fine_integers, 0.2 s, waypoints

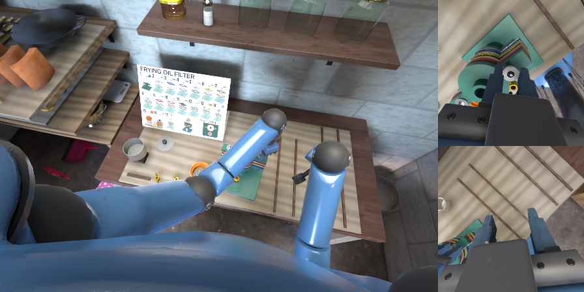R 438 -263 1111, 37 -29 -88, -62 -79 0, 50. L 505 -80 993, 0 0 -100, -85 -53 0, 25. Base. Camera 95 13 1734, 48 10 -87, 19 -98 0
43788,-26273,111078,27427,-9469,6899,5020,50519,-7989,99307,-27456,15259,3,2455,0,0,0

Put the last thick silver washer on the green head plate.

43775,-26348,111019,27383,-9528,7001,5020,50519,-7989,97907,-27456,15261,-17,29,32,28,1
